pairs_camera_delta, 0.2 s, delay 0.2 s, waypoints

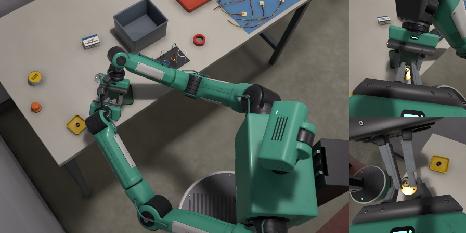R -257 -44 1652, -18 89 43, -98 -20 0, 49. L -253 -60 1611, 7 -39 92, 98 19 0, 15. Camera 1596, 8 -41 -91

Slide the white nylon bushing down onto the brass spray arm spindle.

R: position x=+0 y=+0 z=+0 grip=-10 | L: position x=-1 y=+4 z=+7 rotation rx=+0.1 ry=-0.2 rz=-0.1 grip=-15
